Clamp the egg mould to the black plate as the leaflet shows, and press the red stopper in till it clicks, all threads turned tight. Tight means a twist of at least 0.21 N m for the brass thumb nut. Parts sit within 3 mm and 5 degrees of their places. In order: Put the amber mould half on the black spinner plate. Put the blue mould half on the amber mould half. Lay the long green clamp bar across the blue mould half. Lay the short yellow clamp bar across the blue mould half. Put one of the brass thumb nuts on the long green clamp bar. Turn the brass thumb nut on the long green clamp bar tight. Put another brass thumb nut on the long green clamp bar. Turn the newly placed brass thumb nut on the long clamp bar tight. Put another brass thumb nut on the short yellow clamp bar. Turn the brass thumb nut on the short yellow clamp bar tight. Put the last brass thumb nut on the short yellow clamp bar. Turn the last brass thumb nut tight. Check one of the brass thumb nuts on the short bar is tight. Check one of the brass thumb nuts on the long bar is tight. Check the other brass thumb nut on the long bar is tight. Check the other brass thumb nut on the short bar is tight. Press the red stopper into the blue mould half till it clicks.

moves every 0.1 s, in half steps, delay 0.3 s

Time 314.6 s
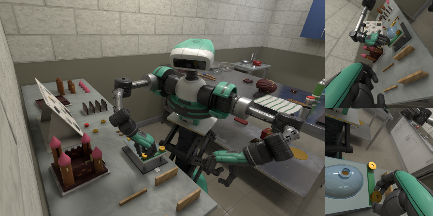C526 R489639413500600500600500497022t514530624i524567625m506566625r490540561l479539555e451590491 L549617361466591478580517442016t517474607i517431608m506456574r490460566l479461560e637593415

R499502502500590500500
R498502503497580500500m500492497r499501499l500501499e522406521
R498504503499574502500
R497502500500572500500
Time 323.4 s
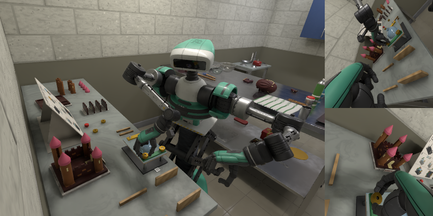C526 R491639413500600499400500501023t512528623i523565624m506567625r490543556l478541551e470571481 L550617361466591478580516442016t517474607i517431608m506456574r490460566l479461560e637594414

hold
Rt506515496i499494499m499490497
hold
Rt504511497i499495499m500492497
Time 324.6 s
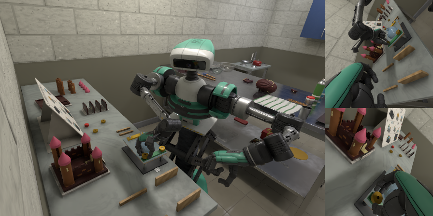C526 R491640413499600500419500559026t512528624i524567625m506570625r490543556l478541551e479580474 L549617361466591478580516442016t517474607i517431608m506456574r490460566l479461560e637594414

R499500504500400500500i500502501m500499500r500498506l501498505
R501500506501398498500t503498501r500499504l500499504
R500500503501398498500l500499502
R499500504501398498500r500500502l500500502
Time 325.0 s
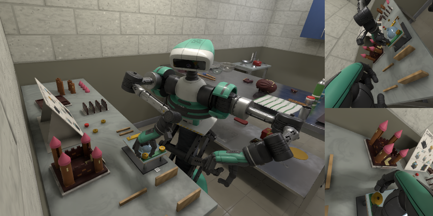C526 R490640413500600500400500493033t512524624i524570625m506573625r490542557l478541552e465578481 L549617361466591478580516442016t517474607i517431608m506456574r490460566l479461560e637594414

R499500504501398498500
R498502503501398498500r500500502e444516568
R499502502501400498500r500500502l501500502
R499500502501402498500r500500502
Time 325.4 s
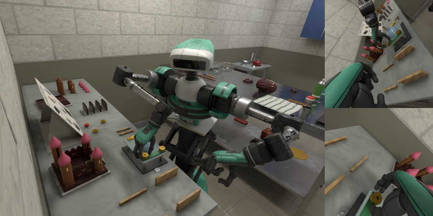C526 R490640413500600500433500426035t515522625i524572626m506573625r490541562l478540556e451576495 L549617361466591478580517442016t517474607i517431608m506456574r490460566l479461560e637594414

R497500500500408497500r500500502
R497500498501414496500l500499501
R497500498502414497500r500499501
R498500499501412498500e504560481
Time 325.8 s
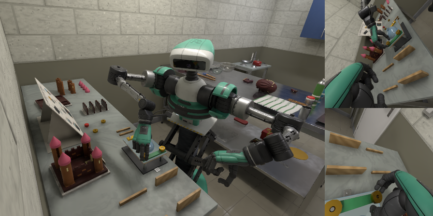C526 R490640414499600501503501400035t515522625i524572626m506573625r490541564l478540558e441581507 L549617361466591478580516442016t517474607i517431608m506456574r490460566l479461560e637594414

R500500497500408497500
R498500499501404498500
R498500499500400500500
R501498498500396500500
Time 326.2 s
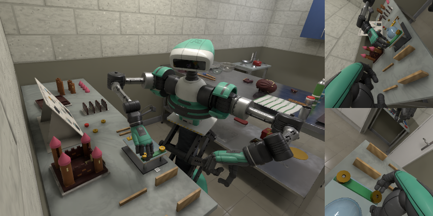C526 R489640414499600500563501422035t515522625i524572626m506573625r490540566l478539560e439591507 L549617361466591478580516442016t517474607i517431608m506456574r490460566l479461560e637594415

R501498498500396500500e571494418
R500498497500396500500
R498498499502396501500
R500500500500398503500e606470425
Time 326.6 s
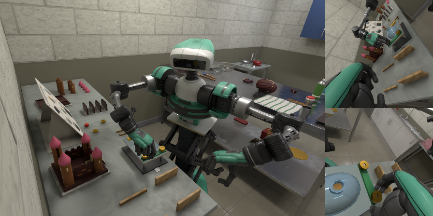C526 R489640414500600500599500485035t515522625i524572626m506573625r490540566l478539560e448599494 L549617361466591478580516442016t517474607i517431608m506456574r490460566l479461560e637593415

R500498500500410503500
R498494499500448503500
hold
R494498501499498504500
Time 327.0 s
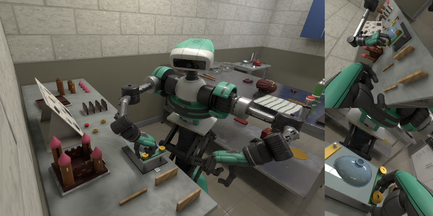C526 R489640413502600500582499558035t515522625i524572626m506573625r490540566l478539560e468595477 L549617361466591478580516442016t517474607i517431608m506456574r490460566l479461560e637594415

R497500500
Rt500505500i500495500m500496500
R500500500500504500500t500511500i500490500m500490500e496492502
R500498500500506500500t500513500i500487500m500488500
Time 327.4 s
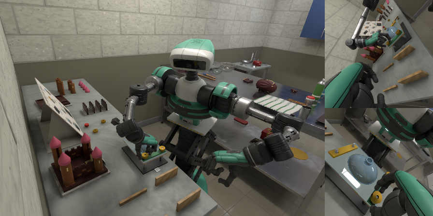C526 R489640413501600500566499575035t515522625i524572626m506573625r490540566l478539560e476593473 L549617361466591478580516442016t517474607i517431608m506456574r490460566l479461560e637594414

R499498502499508502500t500501499i499499499m500499499
R497500500500510500500t501505497i498498498m500498497r500500499l501500499
R497500498500516500500t502513495i498496497m500495496r500500497l501501497
R498500499500532500500t502515495i499493498m500492497
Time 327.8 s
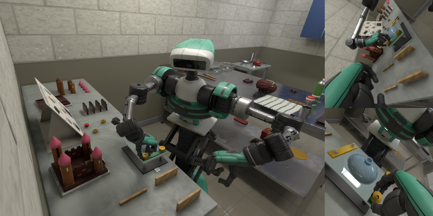C526 R490639413501600500568499574023t515529625i525566627m506568627r490540566l478539560e475592474 L550617361466591478580516442016t517474607i517431608m506456574r490460566l479461560e637594415

R500500500499566502500t501512496i499491498r500500497l501500497
R499500502497596500500t501512497m500490497r500500497l501500498e395504567
R499500502498610499500i498491498l501500498
R500502500498614499500r500500497l500500498e405492591
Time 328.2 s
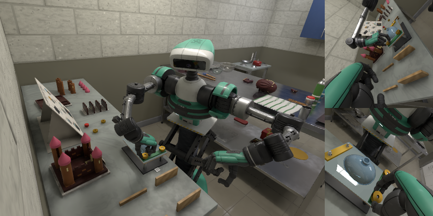C526 R489640413500600500577500563023t515531623i524567625m506569625r490540563l479540557e470593476 L549617360466591478580516442016t517474607i517431608m506456574r490460566l479461560e637594414

R500502500498614499500t500513496l500500498
R498502499498612499500m499492498r500501497l500500498e439468585
R498502499498604499500
R498502499497596500500r500501498l500501498e483428550
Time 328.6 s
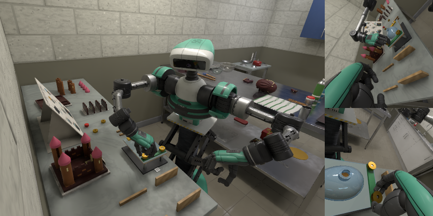C526 R489640414499600501600501493022t516530624i524566625m507568625r490540560l479539555e450592492 L549617361466591478580516442016t517474607i517431608m506456574r490460566l479461560e637594415

R497504498497588500500
R496502499499582502500
R494502498499580502500r500501499l500501499
R494504498499580502500
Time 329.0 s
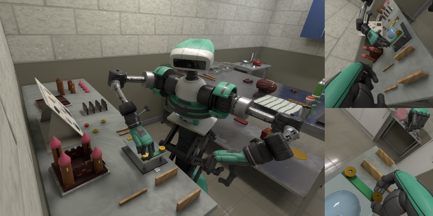C526 R490639414500600501566500425022t516529624i524566625m506568625r490541558l479540552e441582507 L550617361466591478580516442016t517474607i517431608m506456574r490460566l479461560e637594415

R496504499499580502500e522478481
R496502499500584503500t499515496i499493498r499502499l500501500e513512470
R494502498499596502500
R494502498499608502500
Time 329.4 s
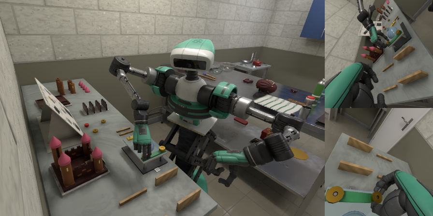C526 R491639414501600500513500401022t516529624i524566625m506567625r490542556l478541551e446567508 L550617361466591478580516443016t517474607i517431608m506456574r490460566l479461560e637594415

R497502498499612504500e568486429
R495502496499612504500
R494500498500614503500e577506430
R496500499500614503500
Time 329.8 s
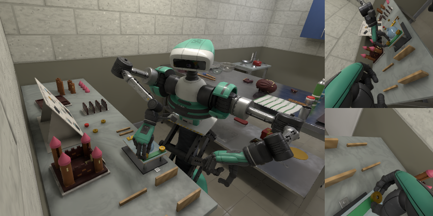C526 R491639414502600500447501415022t516529624i524565625m506567625r490543556l478542551e452567499 L549617361466591478580516442016t517474607i517431608m506456574r490460566l479461560e637594414

R498498499500612503500e555566436 Le498500499
R500498497499610502500e540600443
R498500499499610502500e556568452
R499500502500600503500e570512467
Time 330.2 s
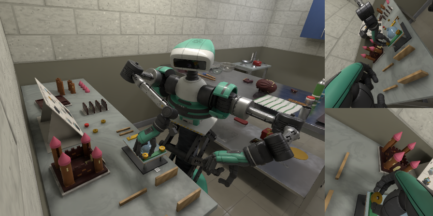C526 R491640413501600500401501483022t514528624i524564625m506567625r489543556l478542551e467568484 L550617360466591478580516442016t517474607i517431608m506456574r490460566l479461560e637593415

R502498501500560503500
R502498501500520500500
hold
R502498501
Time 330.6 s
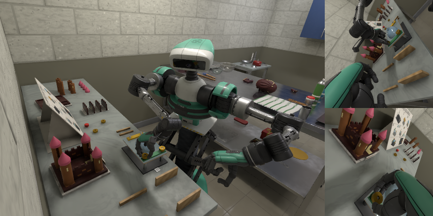C526 R490640413500600500419500559022t513529624i524564625m506568626r489543556l478542551e479581474 L549617360466591478580516442016t517474607i517431608m506456574r490460566l479461560e637594414

Rt501510497i499496499m500494498
R502498501500496500500t500503499i500499499m500498499
R502500501500492500500t500499500i500501500m500501500
R502500501500486500500t500499500i500501500m500501500
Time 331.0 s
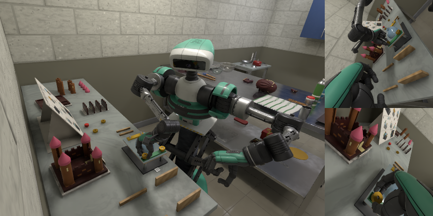C526 R490640413500600500425500567022t513530624i524565625m506568626r489543556l478542551e481581473 L549617360466591478580516442016t517474607i517431608m506456574r490460566l479461560e637594414

R502500501500474500500t500498500i500502500m500502500e482500507
R500500503500444500500t500498500i500502500m500502500e452514517
R499500502501414498500t500494500i500505500m500505500r500499502l500499501e434508528
R499500502500400497500t501495500i499504500m500502499r500498504l500499502e434478538
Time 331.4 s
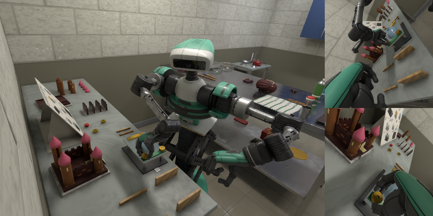C526 R491640413500600501422500562025t514528624i524567625m506570626r489543556l478542551e480581473 L549617361466591478580516442016t517474607i517431608m506456574r490460566l479461560e637594414

R498498503500398500500t501496500r501497505l501498505e436458549
R498500506500398500500r500499506l501499503
R499502504501400498500m501499500l501499505
R500500503501400498500t501499500r500500504l501499504
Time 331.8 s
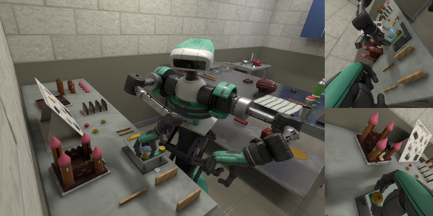C526 R491640413501600500401501510034t514523624i524572625m506574626r490542557l478541552e468580479 L549617360466591478580517442016t517474607i517431608m506456574r490460566l479461560e637594415

R499500502501398498500r500500502
R498500503501398498500r500500502e437508571
R498500503501400498500l500500501
R498500503500402497500
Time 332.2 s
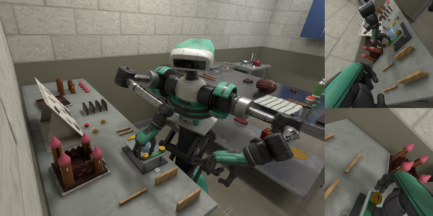C526 R491640413500600500421500439035t514522624i524572625m507573625r490541564l479540558e454576491 L549617361466591478580517442016t517474607i517431608m506456574r490460566l479461560e637594415

R499502502500404497500
R497500500500408497500
R497500498500412497500
R497500498501414498500
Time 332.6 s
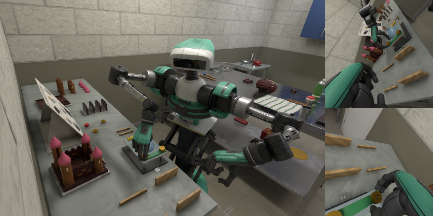C526 R490640414500600501485501401036t515521624i524572625m507572625r490541566l479539559e443580505 L549617361466591478580516442016t517474607i517431608m506456574r490460566l479461560e637593415

R498500499501412498500e505560476
R500498497501408498500
R498500499501404498500
R500498497501400498500
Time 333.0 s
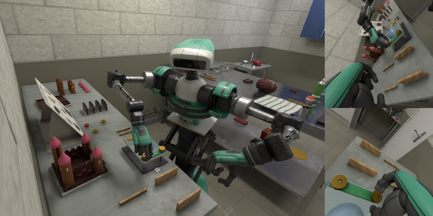C526 R489640414499600500549500413036t515521624i524572625m507572625r490541566l478539559e439588509 L549617361466591478580516442016t517474607i517431608m506456574r490460566l479461560e637593415

R501500498501398498500
R501498498500412500500e559500434
R500498500500452500500
hold
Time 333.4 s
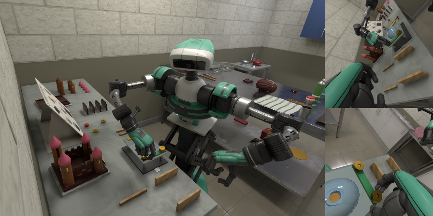C526 R489640414500600500594500466036t515521624i524572625m507572625r490541566l478539559e445598498 L549617361466591478580516442016t517474607i517431608m506456574r490460566l479461560e637594414

R499500502499498502500
hold
hold
R500500500500504500500t500503500i500497500m500496500
